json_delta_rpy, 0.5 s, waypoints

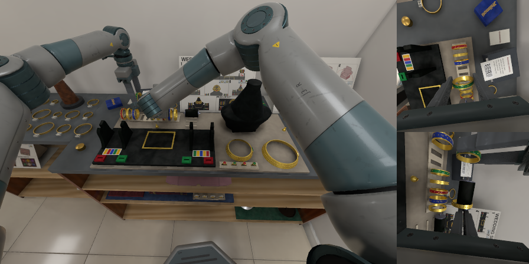R 760 67 151, 87 -11 -47, 47 -7 88, 4. L 786 223 142, 1 0 -100, 99 -13 1, 62. Base. Head -6 46. Camera 137 -7 549, 69 -8 -72, -11 -99 0

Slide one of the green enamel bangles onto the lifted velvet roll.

{"right": {"position": {"x": 0.2, "y": -0.2, "z": -0.1}, "rotation": {"roll": 0.1, "pitch": 0.0, "yaw": 0.0}, "grip": 0.00}, "left": {"position": {"x": -13.2, "y": -97.2, "z": 6.5}, "rotation": {"roll": 0.5, "pitch": 0.1, "yaw": 0.5}, "grip": 0.44}, "base": {"forward": 0.0, "left": -0.2, "turn_left": 0.0}}
